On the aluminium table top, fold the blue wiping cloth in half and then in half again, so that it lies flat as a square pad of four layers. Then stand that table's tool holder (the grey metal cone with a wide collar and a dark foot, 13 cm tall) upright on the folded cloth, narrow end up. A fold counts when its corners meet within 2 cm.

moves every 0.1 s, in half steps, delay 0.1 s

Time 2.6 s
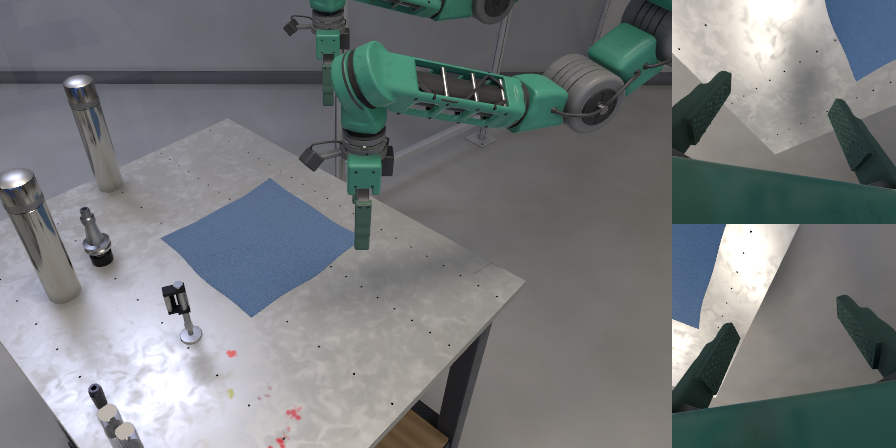C540 R495639535500600500499500600104e582597567 L510642425500600500499500600104e597599455

hold
B502499503
B507495511
B515490523
B524485536
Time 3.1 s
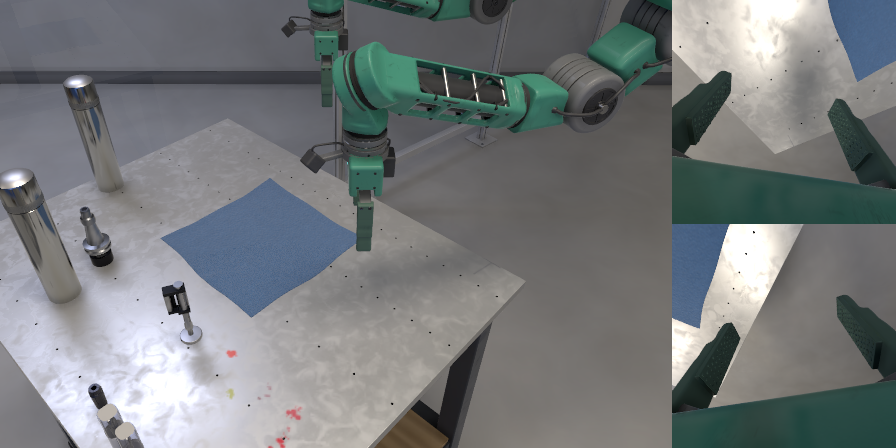C540 R494639533500600500497500600104e580597568 L511642424500600500497500600104e597599456

B531481546
B538478556
B543475564
B548472571
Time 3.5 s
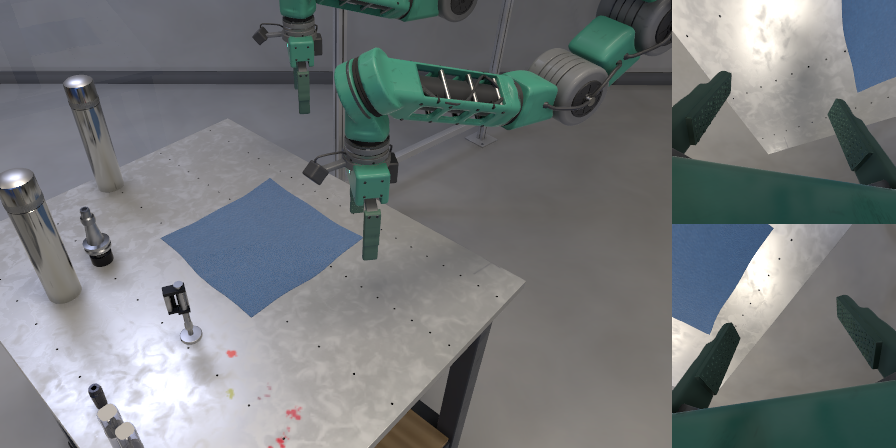C540 R479639524500600500483500599104e562597570 L511642418500600500483500598104e593599461

B551470576
B553470579
B554469581
B554469580
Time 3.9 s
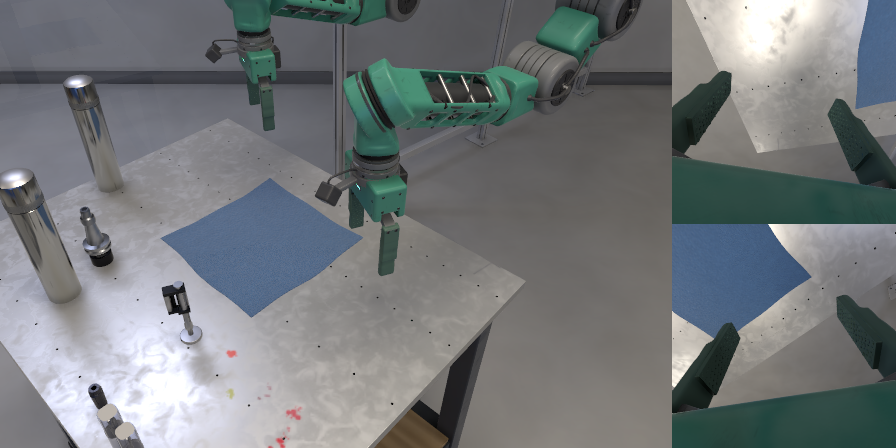C540 R459639505500600500461500592104e530597569 L514642409500600500461500592104e585599470

B552471577
B549472573
B545474568
B540476560
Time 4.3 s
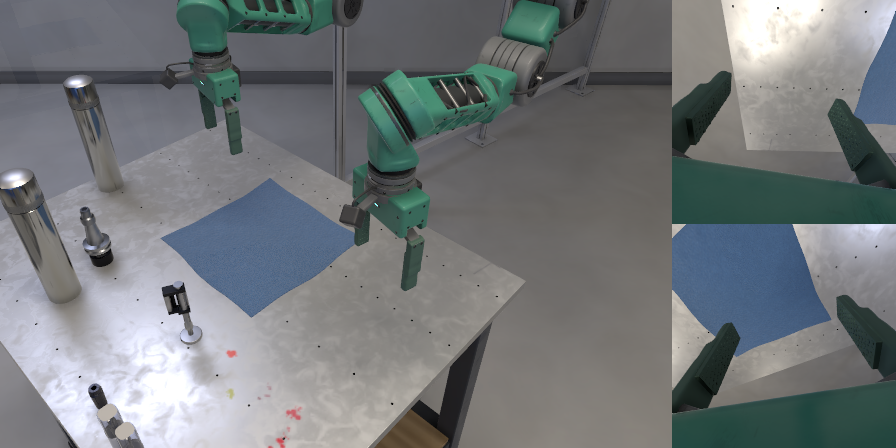C540 R444639482500600500441500581104e499597560 L519642401500600500441500581104e574599476

B534480551
B528483541
B520488531
B512492518
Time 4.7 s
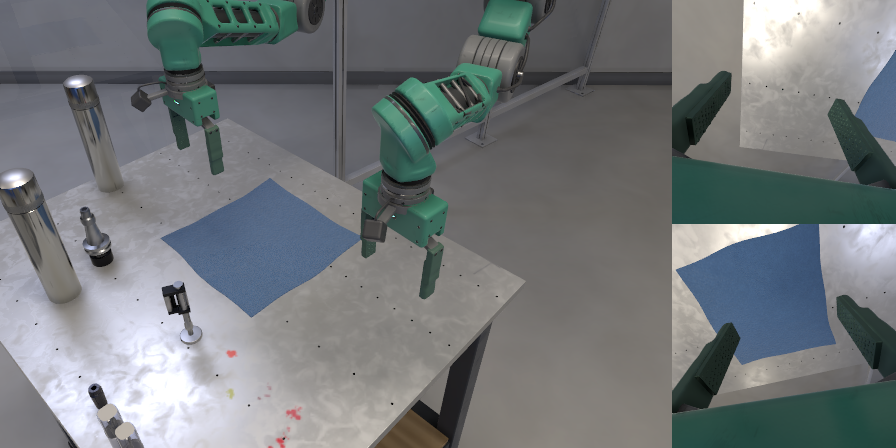C540 R437639466500600500431500572104e478597550 L523642396500600500431500572104e566599478

B504497508
hold
hold
hold
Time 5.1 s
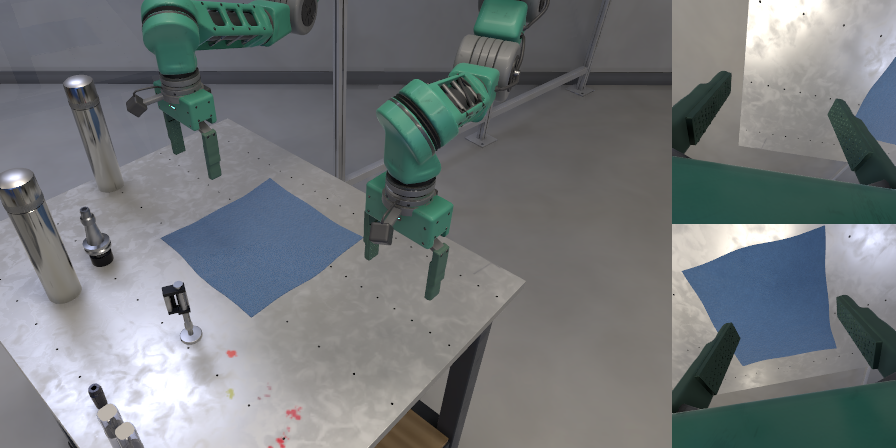C540 R437639463500600500429500570104e475597547 L524642396500600500429500570104e565599479

hold
R490512503500482500460 L475510510500518500460
R482524505500464500460 L447520524500536500460
R470538508500446500460 L418532536500556500460
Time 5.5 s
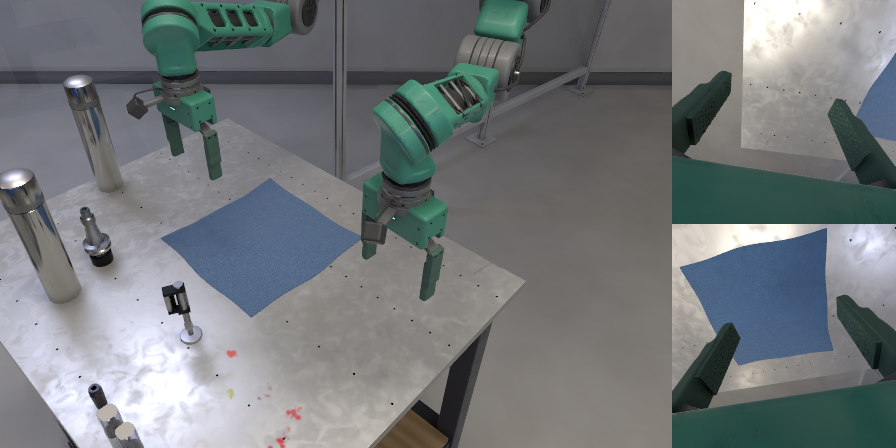C540 R435641464500600500423500564104e475597547 L521644397500600500435500576104e564599479

R466542508500434500500 L401538543500566500500
R463550511500426500500 L391542546500574500460
R462548509500424500460 L389542546500576502460
R462550509500422500460 L389544546500578502460
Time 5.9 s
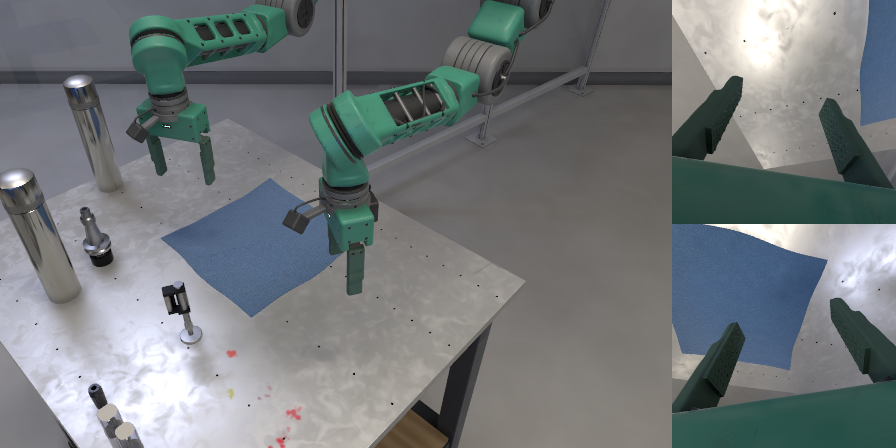C540 R428650465500600500403500522086e473598548 L501651406501600500477500597076e560601479

R466550508498424500460 L391544546500576502460
R470550508498424500460 L397548543500576500463
R472552508498426502462 L405554541500574502500
R472564506500438502500 L420564534500562502500
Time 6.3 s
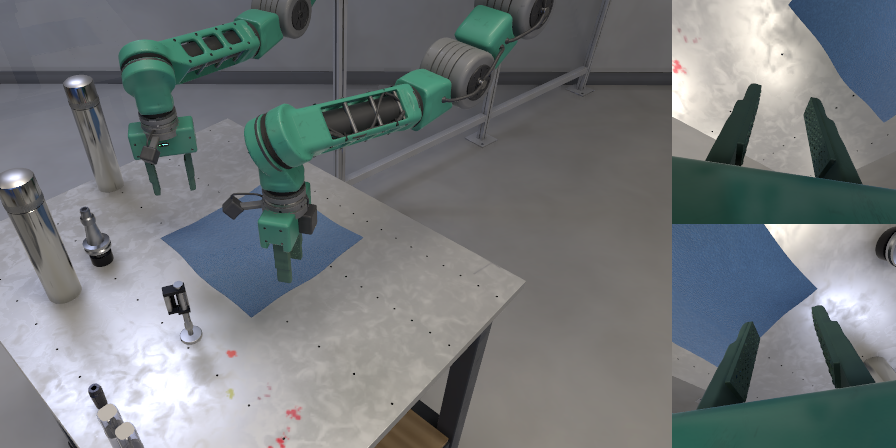C540 R422660467500600500405501469050e471599548 L479661415501600500531500595040e552601477

R472580508500454500500 L436572526500546502500
R476590508500462500500 L451582519500538502500
R482588505498466500500 L459584515500534502500
R490576503498472500500 L471576512500528502500
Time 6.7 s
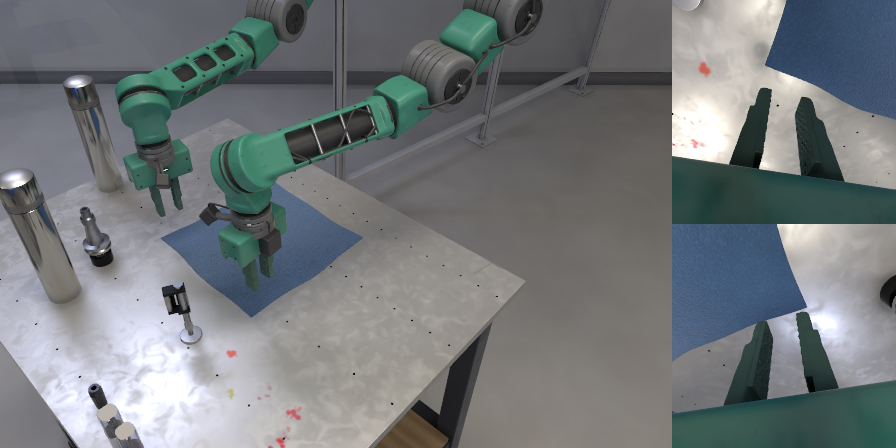C540 R416676469500600500421500439026e468600547 L466676420500600500561500579026e544601474

R492558501500478500500 L479560509500522502500
R496532500 L488534503
R498512500500496502500 L496512498498504500500
hold
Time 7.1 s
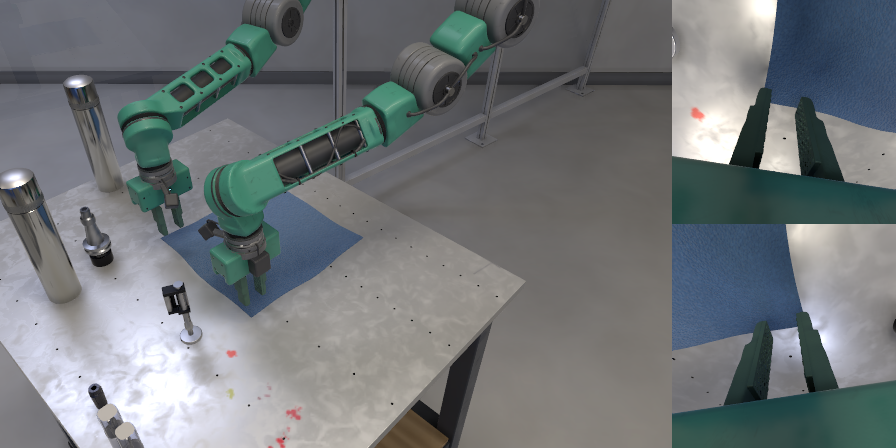C540 R415686469500600500429501429026e466601545 L462686422500600500570500571026e539601473

L502502502
hold
hold
R496516500 L500516498
R494530502 L502530498
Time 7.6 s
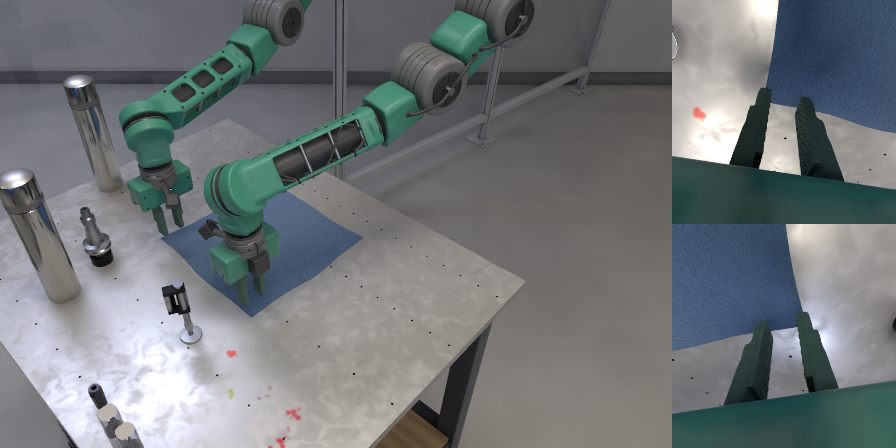C540 R415686469500600500429500429026e467602545 L462686422500600500571500571026e539602473

R494532502 L502532498500502500500
R496522500 L500520498
R498516500 L500516498
R500514502 L500514500
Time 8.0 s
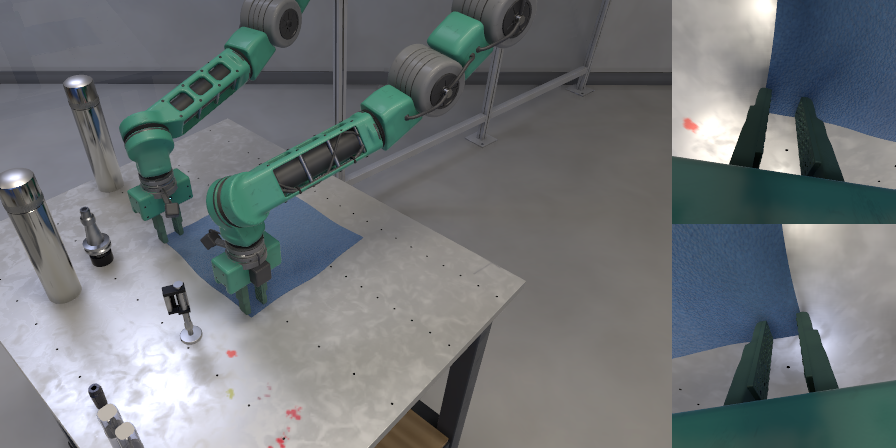C540 R414692469500600500429500429026e465602544 L463692421500600500571500570026e538602472

R502510502 L500510500
hold
R504510504
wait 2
R504508506500500498494 L504510504502500500494
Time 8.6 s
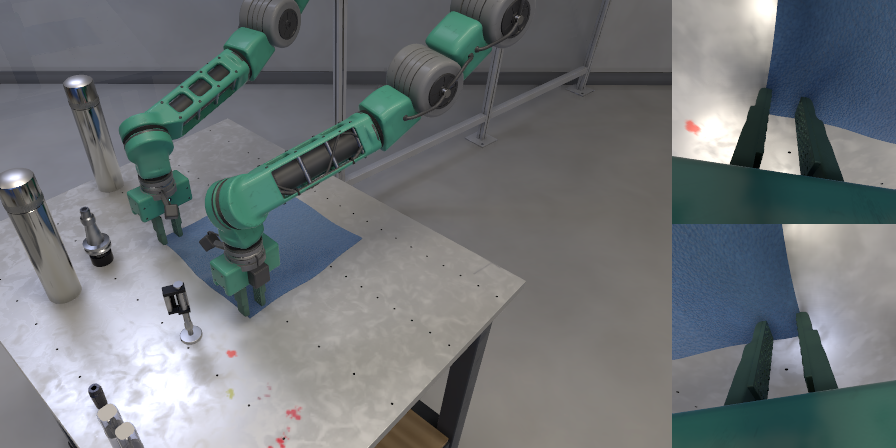C540 R414692469499600500429500429025e465602543 L462692421500600499571500570025e538602472

R504506506500500498490 L504508504502500500490
hold
R504508506500500500490 L506510504500500500490
R502510504 L504508504500500500490
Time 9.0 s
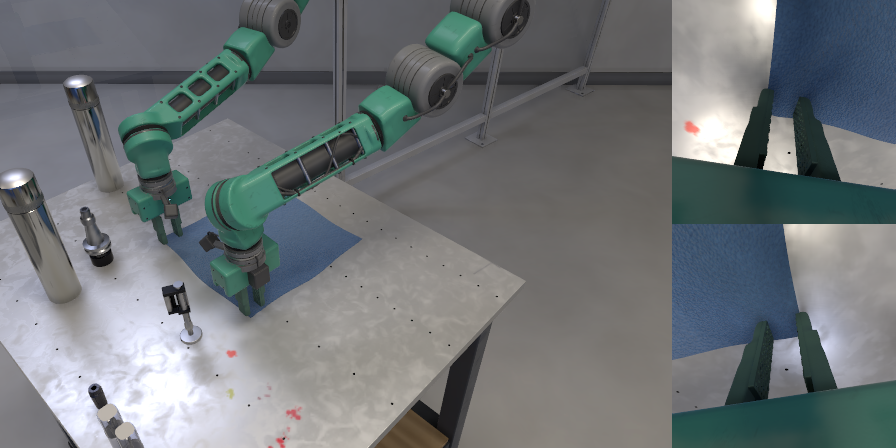C540 R414693469500600500429500429022e465602544 L462693421500600500571500570018e537602471

R502508504500500500491 L504508504500500500492
R502508504500500500492
L504510504
R502510504
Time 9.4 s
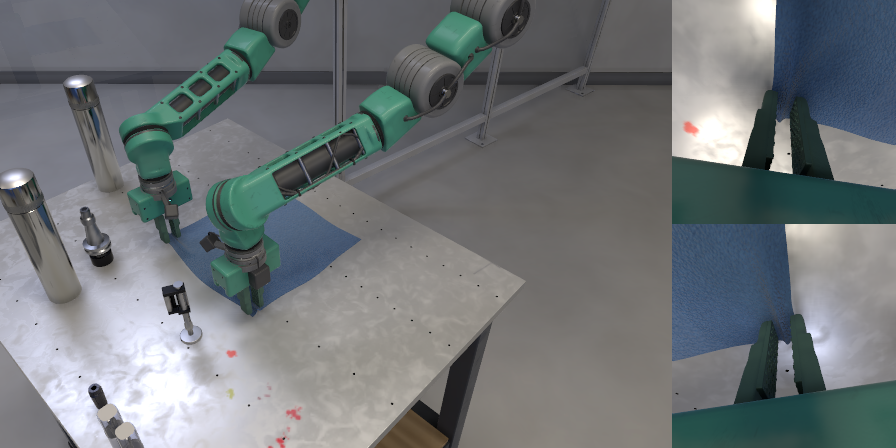C540 R414693469500600499429499429015e465602544 L462693421500600500571500570011e538602472

L504510504
R502508504502500500496 L504508502500500500497
hold
hold
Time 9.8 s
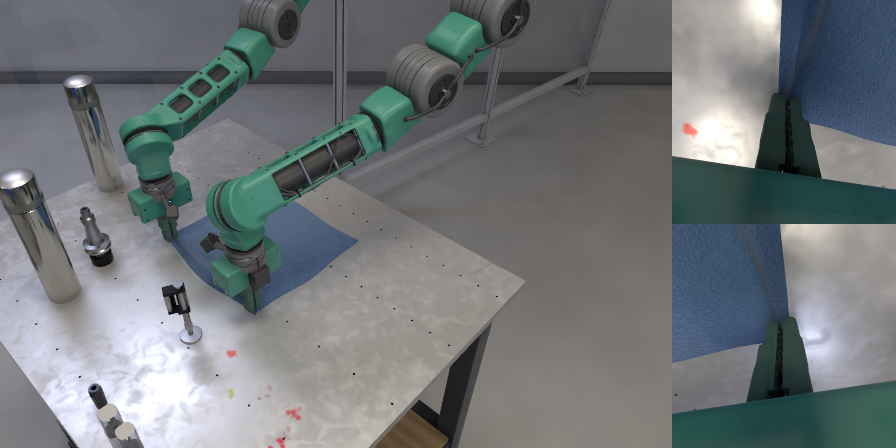C540 R414693469500600500429500429003e465602543 L462693421499600500571501570002e538602472

L504508504500500498505
Le498494498
hold
hold
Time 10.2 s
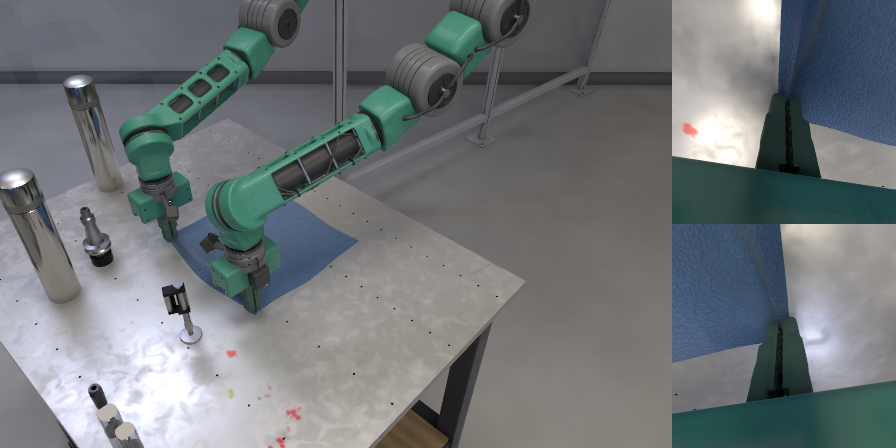C540 R414693469500600500429500429003e465602543 L462693421500600499571500570003e537601471

L506508504502500500497
hold
hold
R507484508496500504500 L508486505496500504508
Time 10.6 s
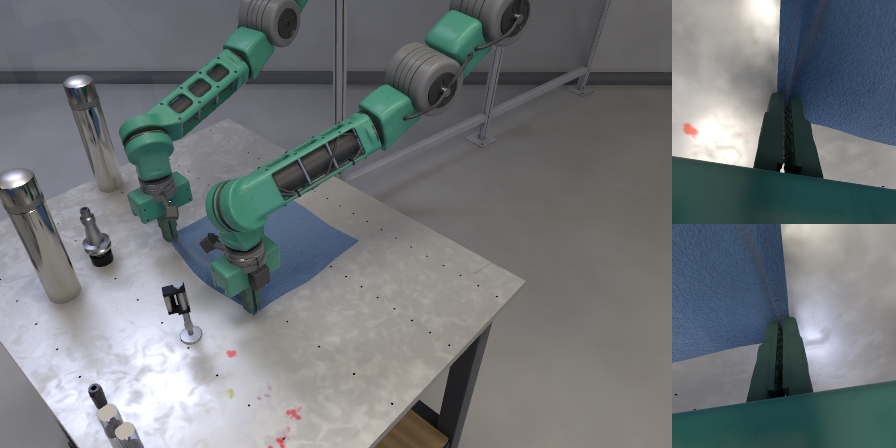C540 R414693469500600500429500429003e465601543 L462693421499600500571500570004e537601471

R511462511491500509500 L511462509491500509500
R517442517487500513500 L517442517487500513500
R519436519485500515500 L519436521485500513500
R521432521483500517500 L522434523483500515500
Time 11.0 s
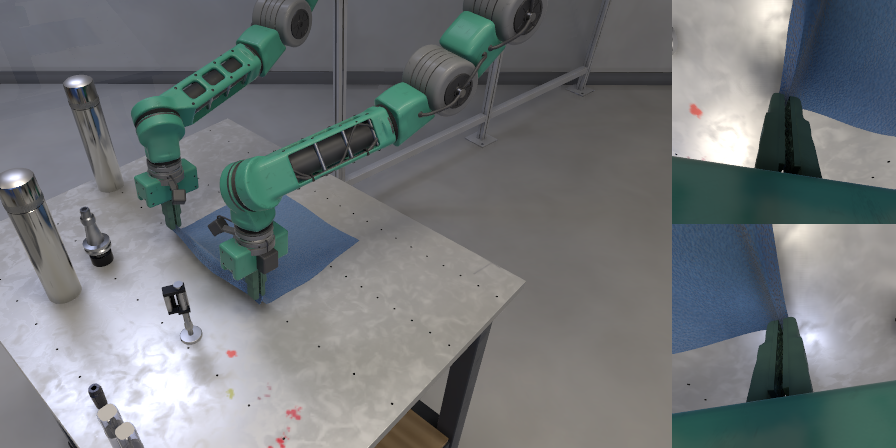C540 R416685471493600493429490430003e470604551 L465685423493600494571510570003e545604477

R530442530485500515500 L528442530483500515500
R537452538485500515500 L539450537485500517500
R541460541485500515500 L543458541485500515500
R545468545485500517500 L545468543485500515500
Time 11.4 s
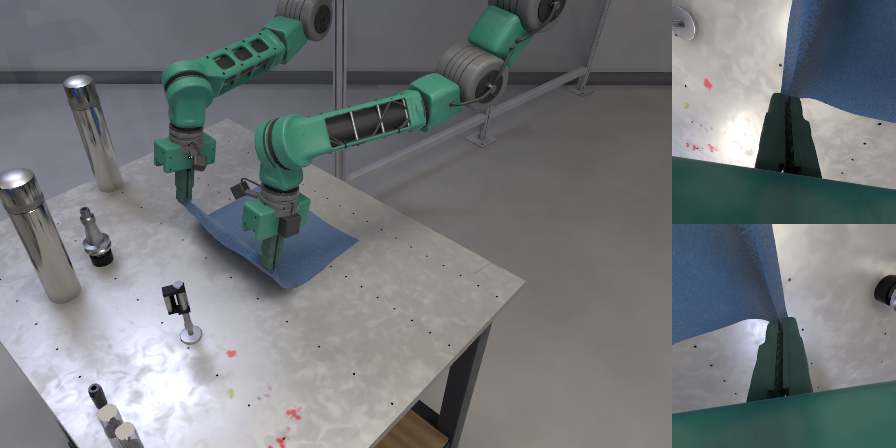C540 R422674477482597482431475432003e482608567 L471674430482597482569525568003e561608488

R547476547485500517500e555492594 L545476547485500515500e552504532
R549488549485500515500 L549488549485500515500
R549496549485500515500 L550496551483500517500
R552506551485500513500 L554508552485500515500
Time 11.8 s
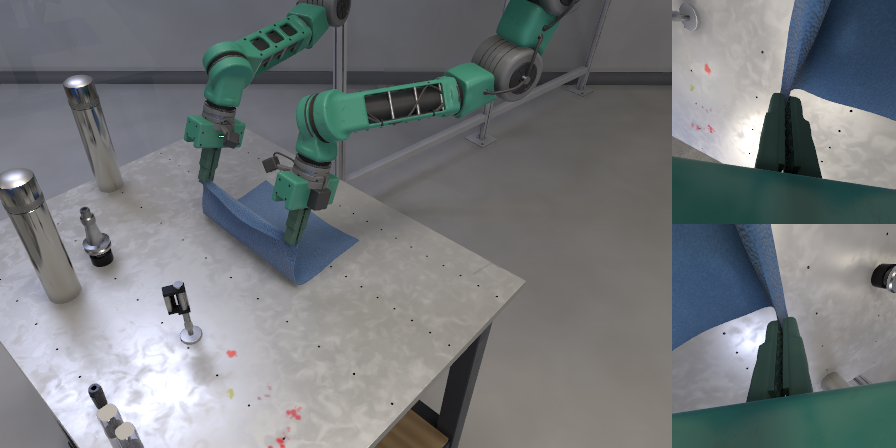C540 R432669487471592472435460435003e493607586 L480669439472592472565540564003e579608499

R549514549485500513500 L547512547487500515500
R541516541487500513500e524488583 L541516541487500513500
R534514534491500511500e513496567 L535514536489500511500e547494509
R521508521494500506500e507500540 L521508521e540484505
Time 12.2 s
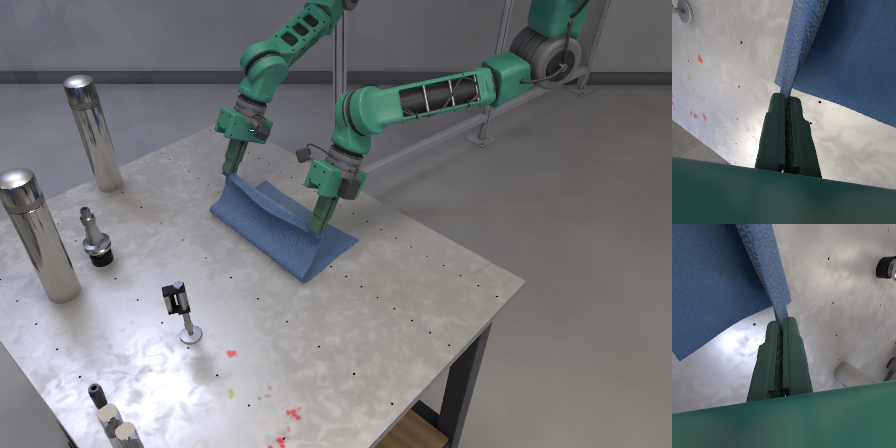C540 R441671496463585463439448440003e500604604 L490671449463586464561552560003e599605506

L506502506498500504500e516486503
hold
hold
hold
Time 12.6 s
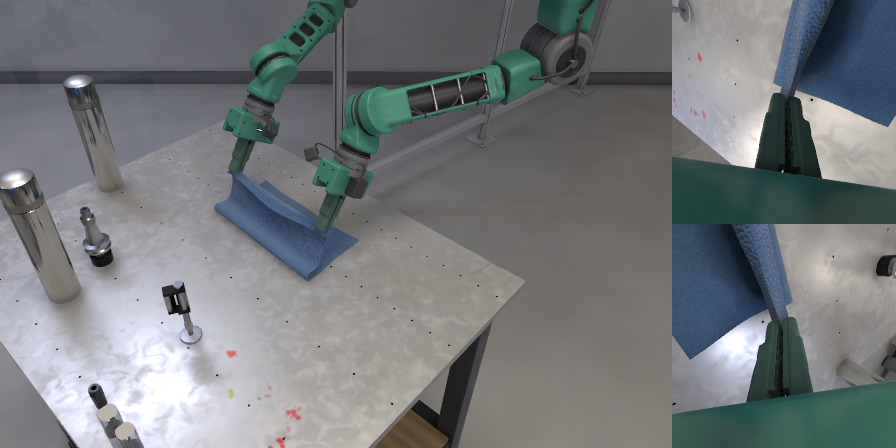C540 R443672498462584462440446441003e500604610 L491672450461584462560554559003e604603506

hold
hold
R500502500 L502502500
hold
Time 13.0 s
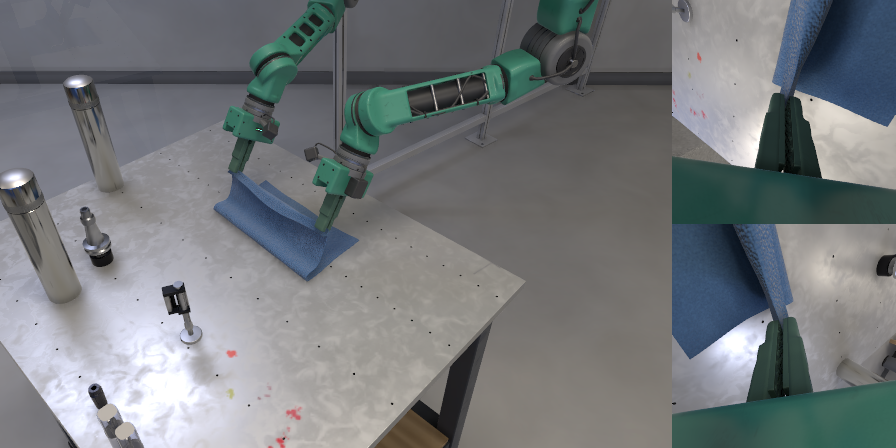C540 R443672498462584462440446441003e500604609 L491672450461584462560554559003e604603506

hold
hold
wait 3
R509512511494500504500 L509512509494500504500
R520524523489500511500 L517524521489500511500
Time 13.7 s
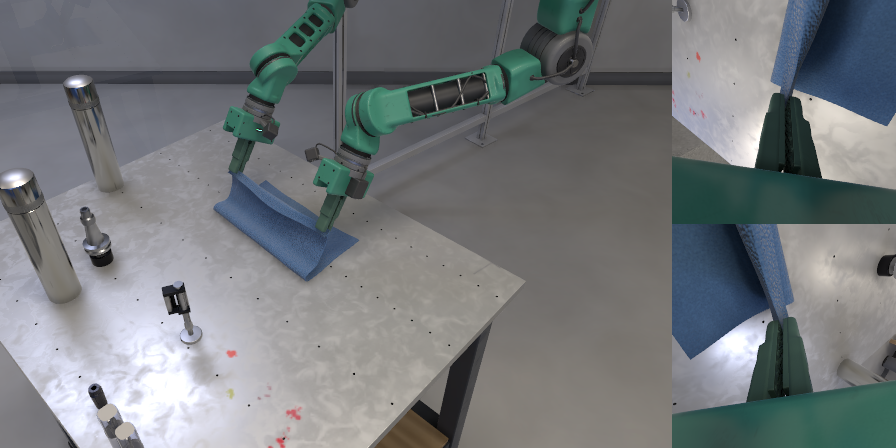C540 R443672498462584462440446441003e500604609 L492672450461584462560554559003e604603506

R530536534487500513500 L528536532487500513500
R530538534485500515500 L528536532485500515500
R524534528485500517500 L524534526485500515500
R522532527485500515500 L520532525485500515500
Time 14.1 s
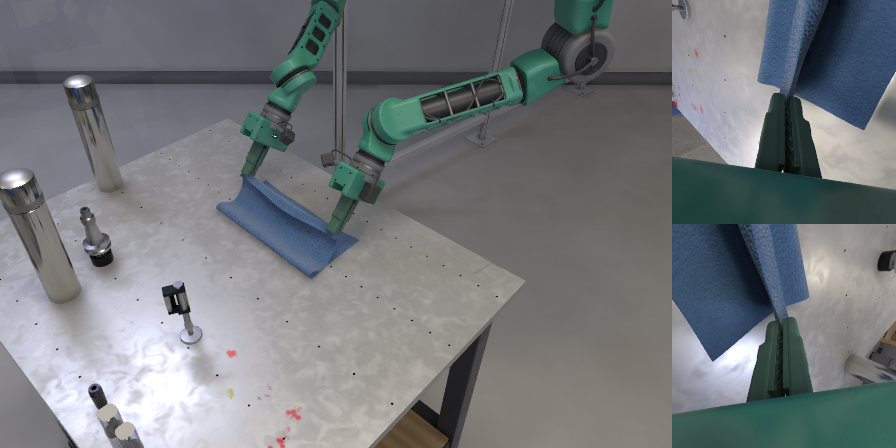C540 R449680505453575453447434447003e498600621 L497680457453575453553566552003e615601503

R520532523491500509500 L518532523
R515532517 L513530517496500504500
R511530511 L511530511
R511528509500500500512 L509530509500500500512
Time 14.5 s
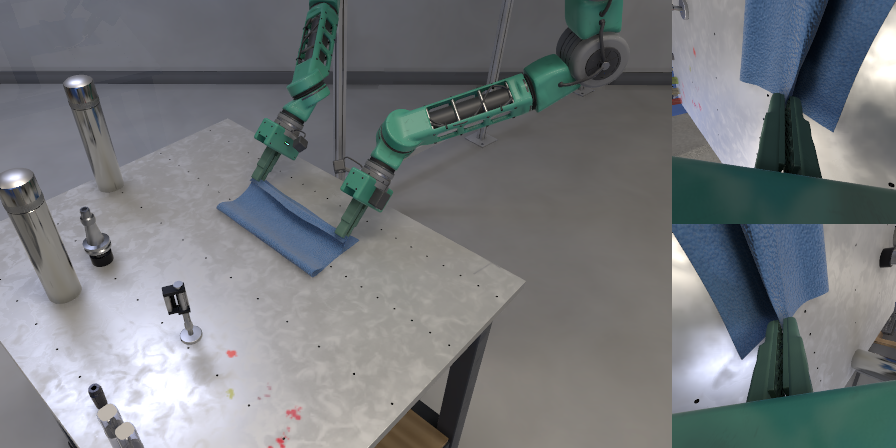C540 R452686508450571450450429450003e494600625 L500686460450571450550571549003e617601499

R507518508 L506520506
hold
Re500510504 Le508510503
hold
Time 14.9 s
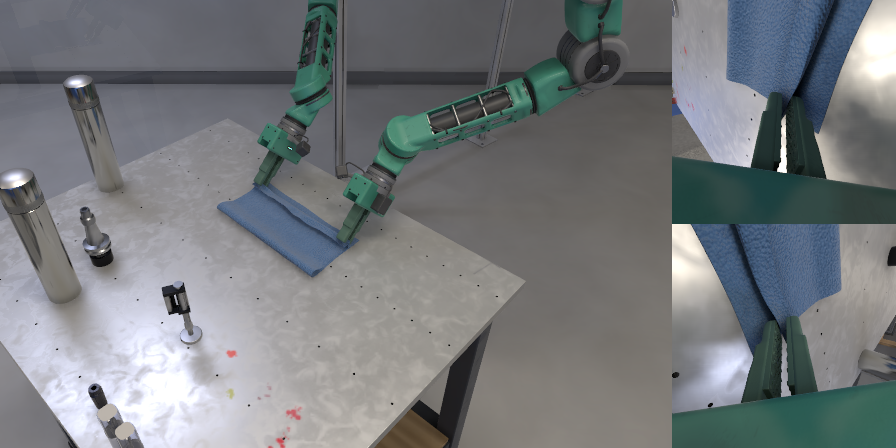C540 R453689510450571450450429450012e493600625 L501689461450571450550571549011e617601497

hold
R502500504502500498500 L504500502502500498500
R511486513509500491500 L515486511509498491500
R520472523519502481500e513490513 L523472520519498481500
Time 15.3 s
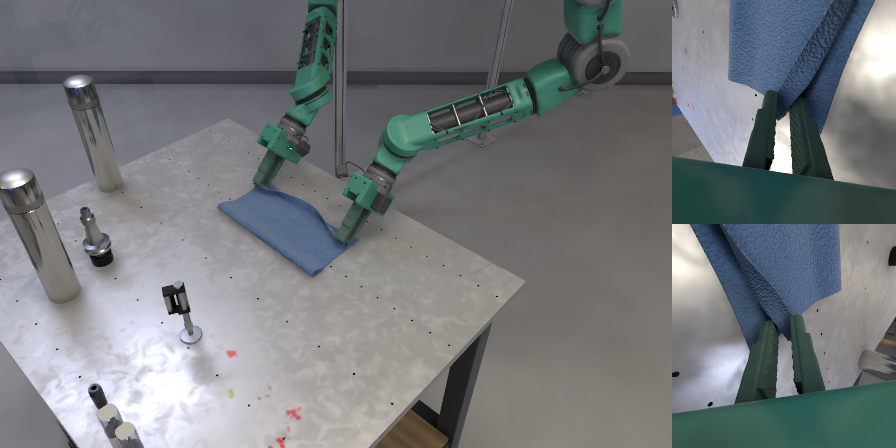C540 R454688510450572451449430449015e493601625 L502688461451572451551570550015e618602497

R517468517532502470500e535504488 L517470517532500468500
R506474506541500459500e527508480 L504474506541500459500e453530551
R489482485547500453500e541544391 L485482489547500453500
R472496472552500446500e511568343 L468494476553502448500
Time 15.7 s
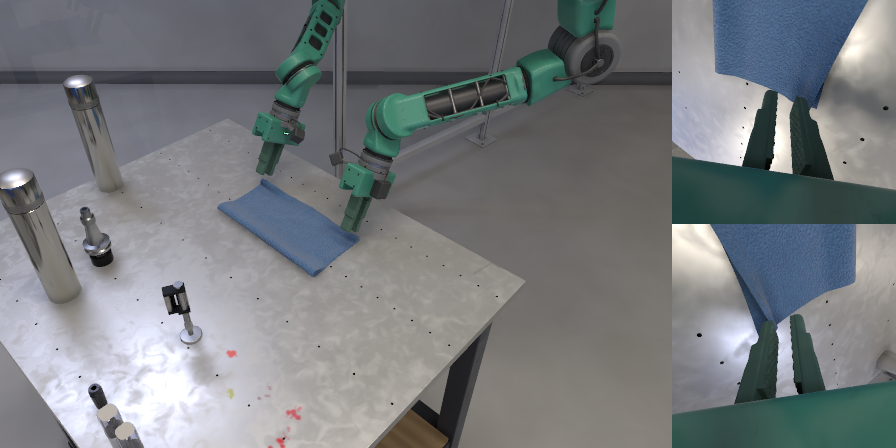C540 R457683513468590470436456437015e498601623 L505683464470590469564543564015e615602503

R465508460552498444500 L464508468554502446500
R470524466548498447500 L468522468553500450500
R483534481537500461500 L481536483538498463500
R494540494519502481500 L494542494519498481500
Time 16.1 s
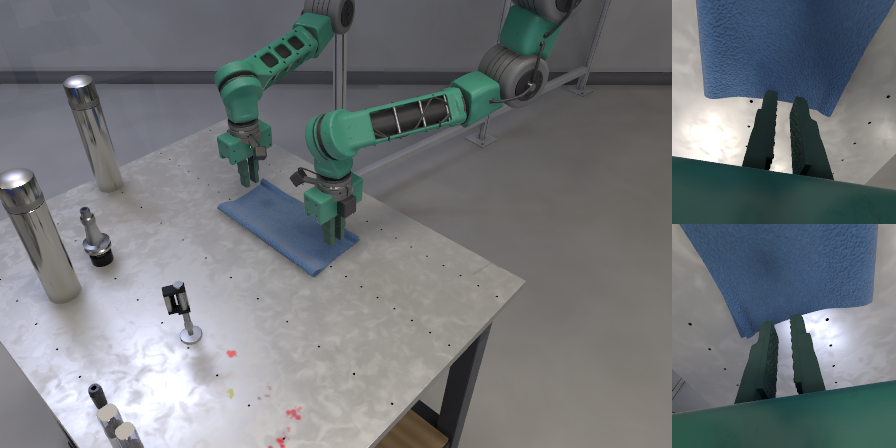C540 R450686507504600503429505429015e495613591 L498686458504600504571495570015e584612500

R504540502 L504540504506500494500
R507534508502500500511 L506532506502500500511
R500516502498500502500 L502516502498500502500
R502506504494500504522 L504506502494500504522
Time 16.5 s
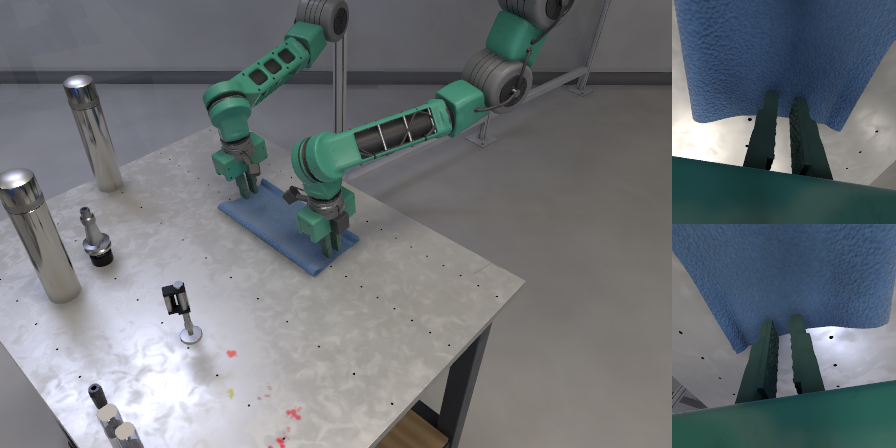C540 R450692506508599508430511430014e491615582 L498692458508599509570489570014e575614496

R509504511494500504500 L511504509494500504500
R513502515496500504533 L515502513496500504533
R513500511498500504500 L513502511496500502500
R511498511498500504540 L513502511498500502531
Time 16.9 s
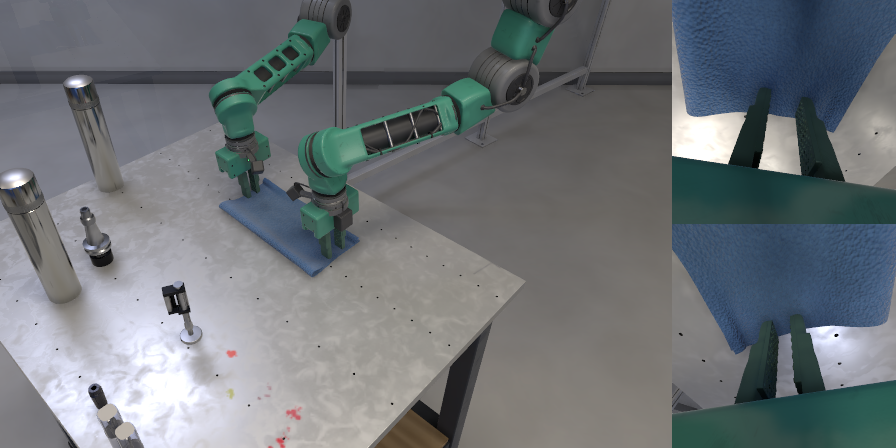C540 R452692508505600505429507430015e493614586 L499692459505600505571493570030e579613498

R509496509498500502540 L513504511498500502500
R509496509498500502540 L513506511
R507498508496500502536 L511510509498500502500
R502502504492500507500 L509512507496500504500
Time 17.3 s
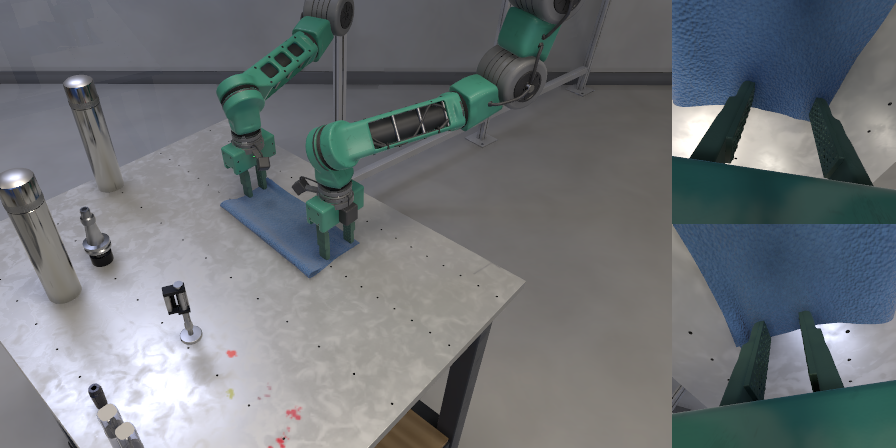C540 R454691509503600503429504430034e495614590 L501690461502600502571497570057e583613500

R502506504 L509514507496500504500
R502510506
R502502506 L506504504
R505486508 L508486505
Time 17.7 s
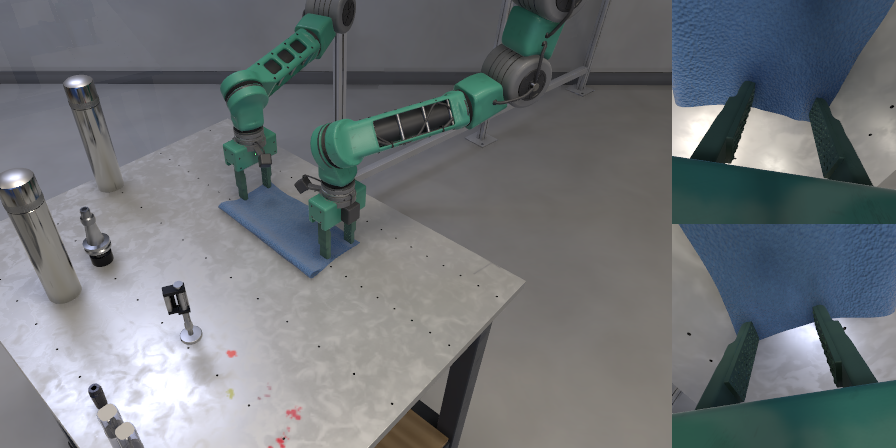C540 R453691509500600500429500429057e496613593 L501691461500600500571500570057e586613501

R502462506 L506462504
R500440500 L500440500
R498448496 L496448496
R500476498 L500476498
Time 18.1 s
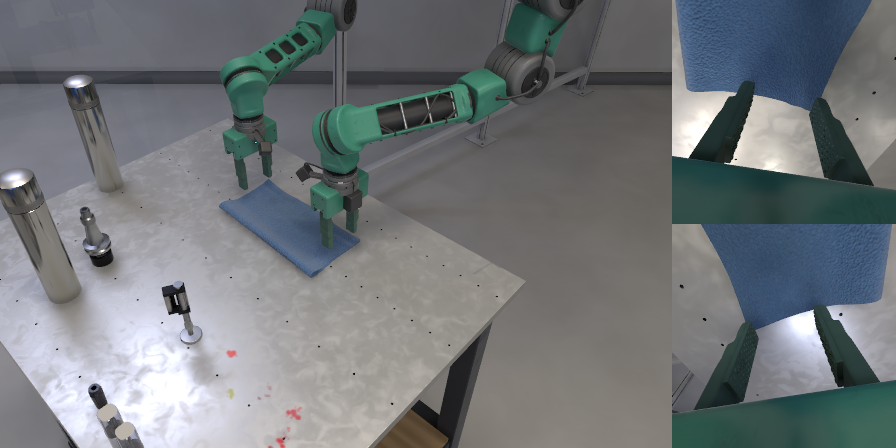C540 R454682510500600500429500429058e497612594 L502682461500600500571500570058e587612502

L502496502
hold
hold
hold
R500500500500498500472 L504498498500500500482
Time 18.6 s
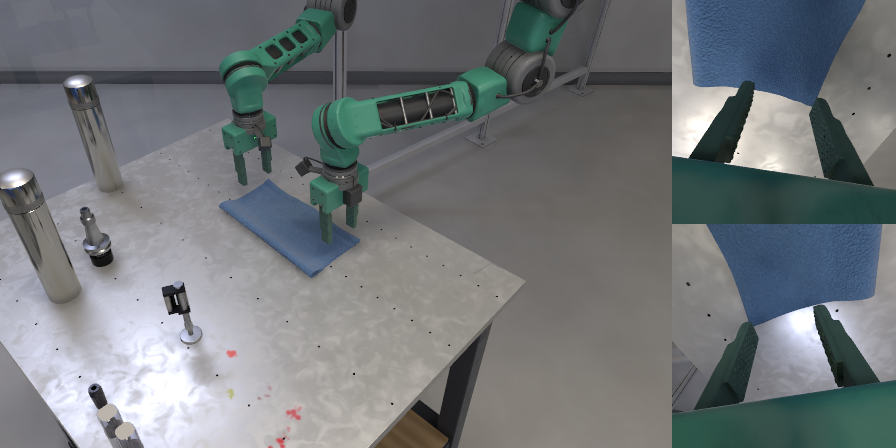C540 R454681510500600500429500429058e497612594 L502681462500600500571500570058e587611502

R498498498500488500500 L521490487500494500500
R498494496500474500500 L542478471500488500500
R496492494500458500500 L569464455500480500500
R495490492500446500500 L588454444500476500500
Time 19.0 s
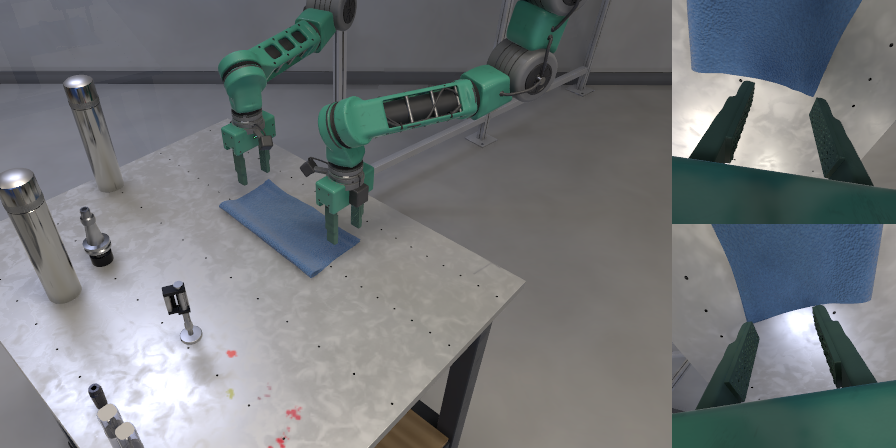C540 R453680509500600500436500424053e496612593 L506679459500600500568500573056e589610504

R493490490500436500500 L602446437500472498500
R493492488500434502500 L606444435500470498500
R491496487500430502500 L606444433500470498500
R491500487500424500500 L608444432500472498500
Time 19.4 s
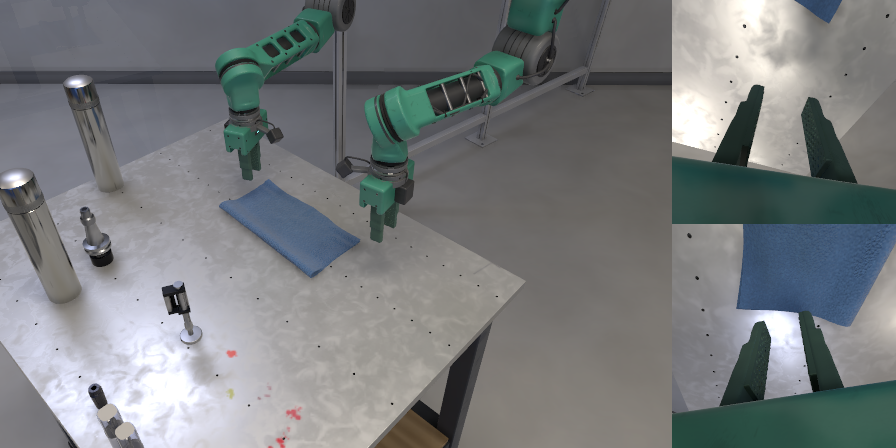C540 R452679508500600500472500404030e496612592 L525668447499600500553500585040e591606514

R491502487500422500500 L606444433500472498500
R491504487500422500500 L606444431498472498500
R491506487500422500500 L604446433498472498500
R491512489500426500500 L598450437500474498500
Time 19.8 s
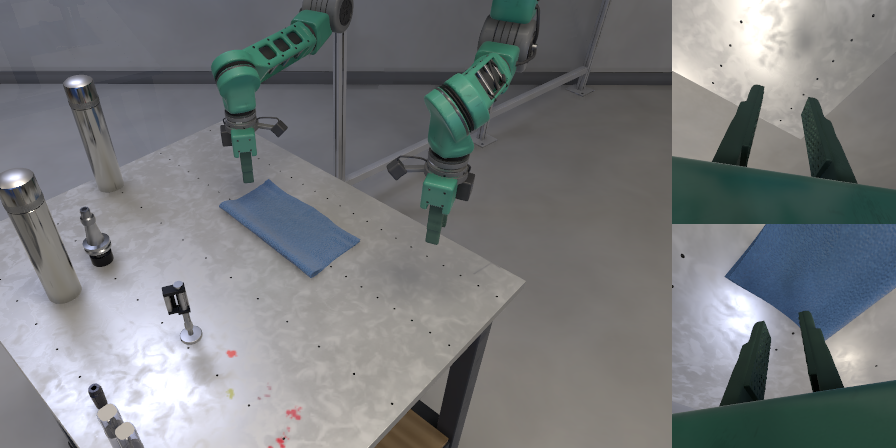C540 R450679505500600500526500403030e494612589 L546657433499600500535500594040e583604520

R493520490500440500500 L594450439500478498500
R495530492500456500500 L590452442500482498500
R496530494500470500500 L575460453500488498500
R498524496498478500500 L554472466500492498500
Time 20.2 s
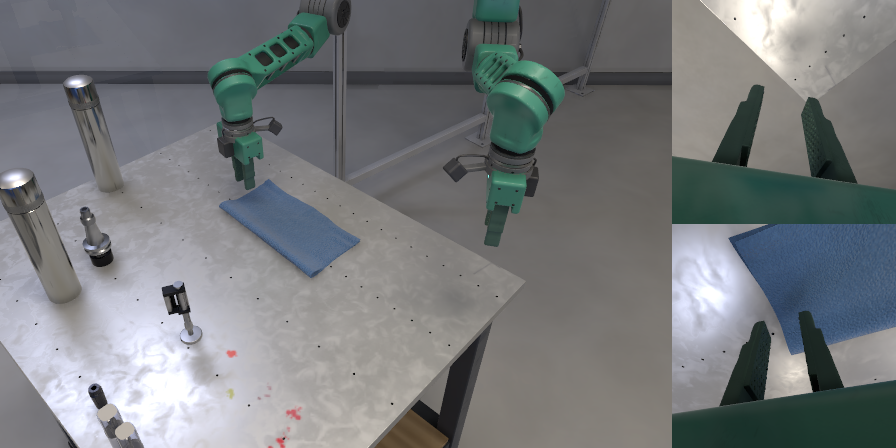C540 R449683503500600500564500423030e493612586 L566647421499600500520500598040e574604513

R498514500 L527486482
R500506502500496500500 L510496493
L502500500
L500500500500500500500
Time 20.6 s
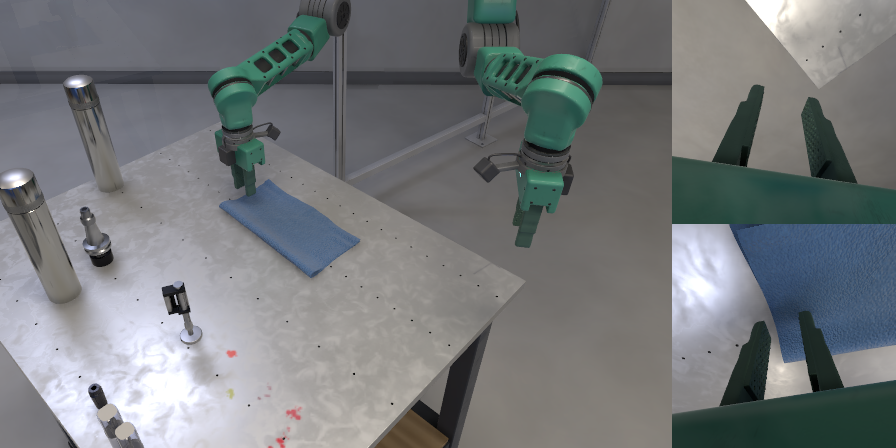C540 R449686503500600500572500430030e493612586 L573643416500600500516500599040e572603508

hold
hold
hold
R500498500
hold
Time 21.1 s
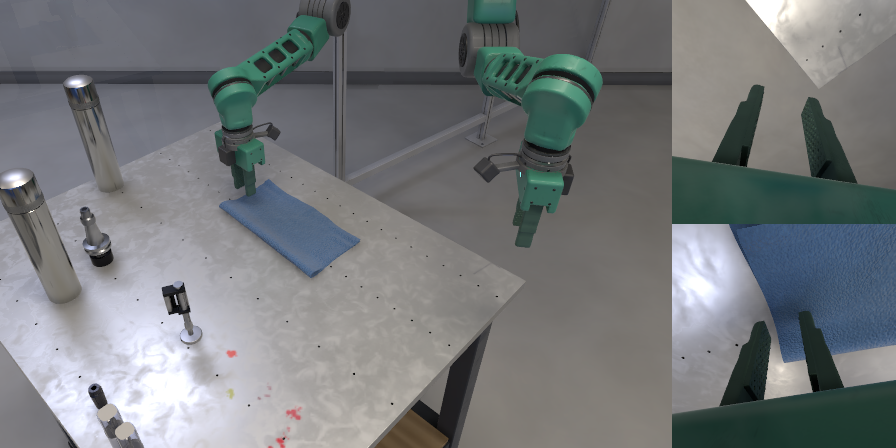C540 R449686502500600500572500430030e493612586 L573643416500600500516500599040e572603508

hold
hold
R508514499500502500500
R516526499500504500500
R516528501500504500500
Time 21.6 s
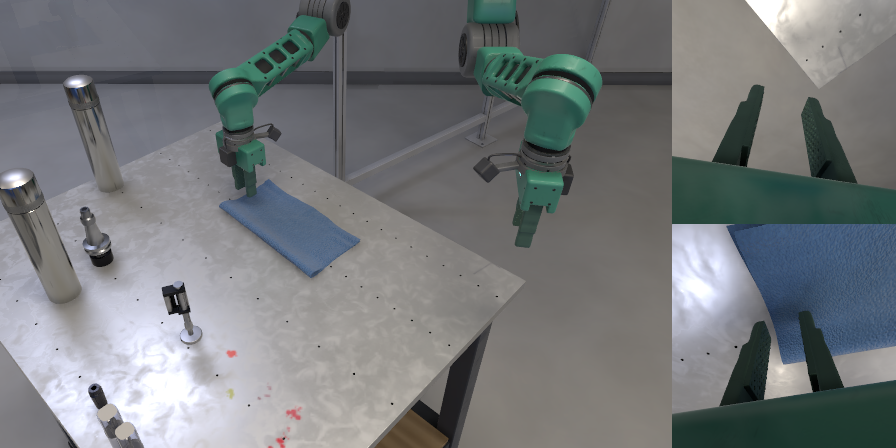C540 R450688502500600500571500430030e493612586 L573643416500600500516500599040e572603508

R510520499
R504516500
R500514500
R500510500
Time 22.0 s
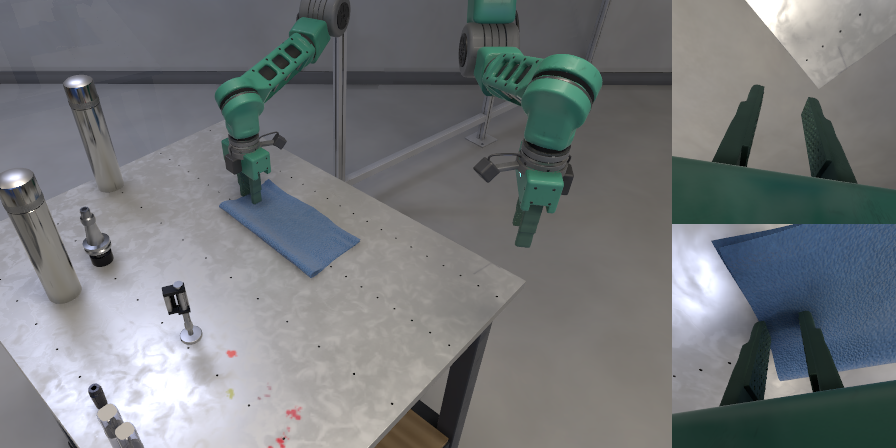C540 R452692502500600500570500429030e493613586 L573643416500600500516500599040e572603508

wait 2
R502508502500500500492
R502510502500500500490
R502510502500500500490
R502512504
hold
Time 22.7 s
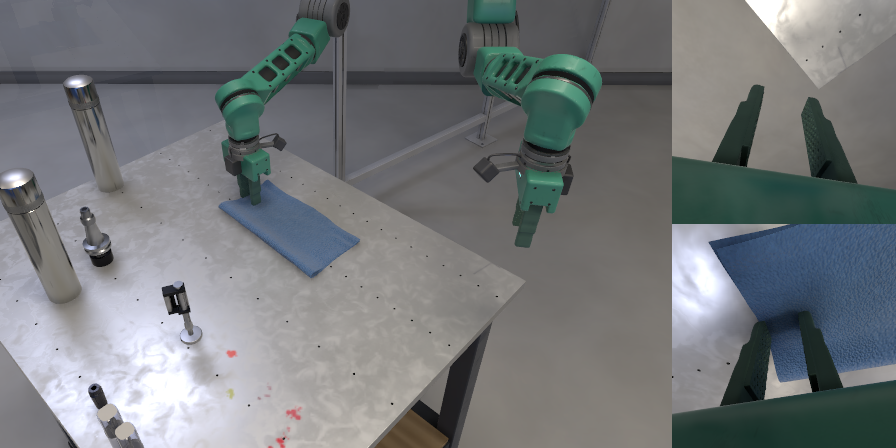C540 R451692502499600500570500429029e492613586 L573643416500600500516500599040e572603508

R502512504500500498490
R504512504500500498490
R504512504500500498492
hold
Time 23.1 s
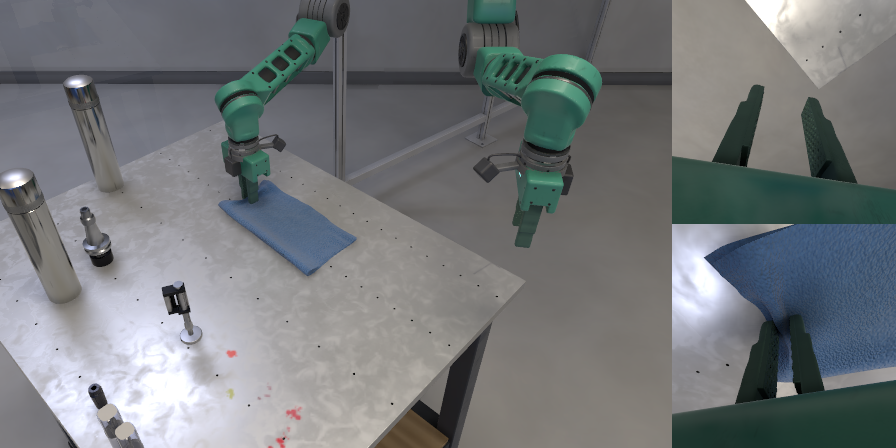C540 R451693502499600499570500429008e492613586 L573643416500600500516500599040e572603508

R504512504502500500497
hold
hold
hold
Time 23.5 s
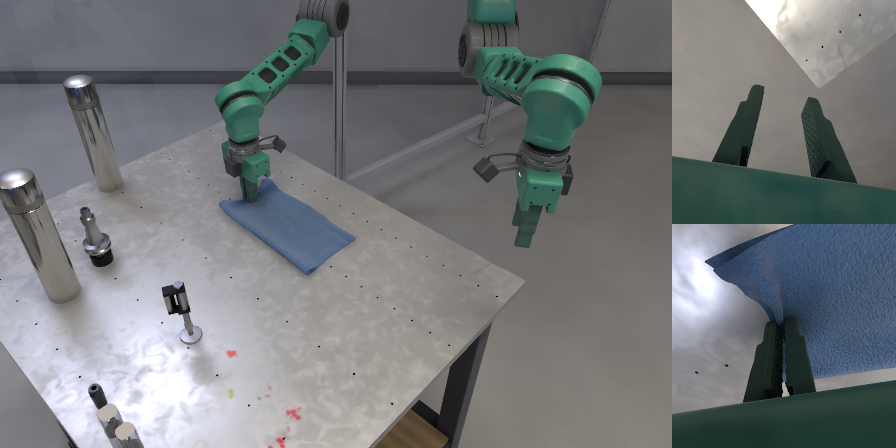C540 R451693502499600500570500428006e492613586 L573643416500600500516500599040e572603508

hold
R506490502504500502500
R510466499508500505507
R513446491511500509500
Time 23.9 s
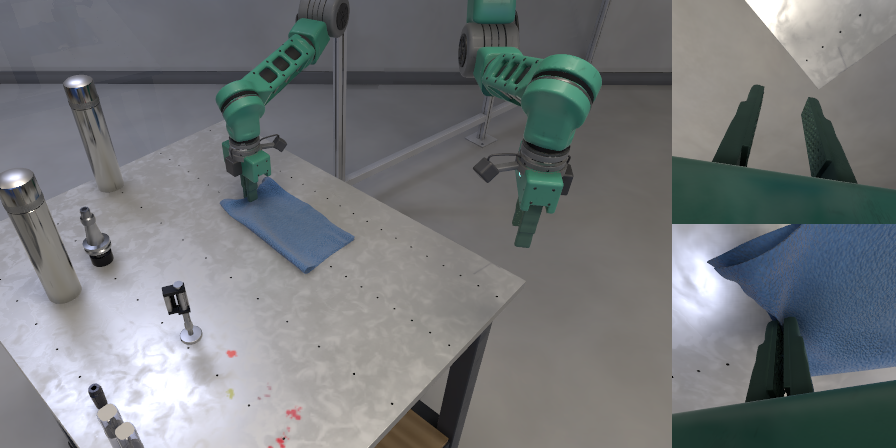C540 R452690502498600502570503428004e492613586 L573643416500600500516500599040e572603508

R517436483511500511500
R522438474513500511500
R530442470513500511500
R536450463513500511500
